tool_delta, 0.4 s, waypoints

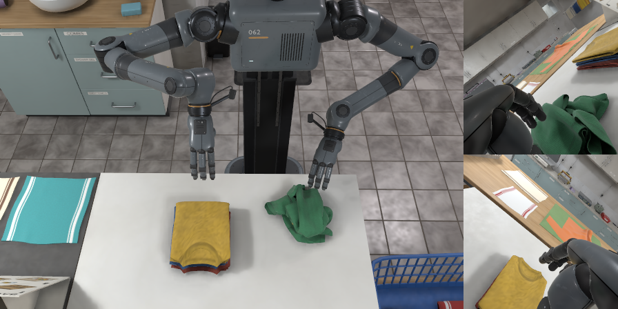R -95 1001 748, 0 100 0, -1 0 -100, 96, tips 17 -13 122, 29 106 123, 6 107 125, -18 107 121. L 235 1187 799, -12 93 -35, 34 37 87, 52, tips 17 -12 123, 27 -81 125, 6 -81 124, -16 -81 121. Base. Camera 1284, -2 80 60, 100 3 0

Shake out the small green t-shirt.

R500500500 L499503508502500500501t500500500i500500500m500499500r500499500 B500500500
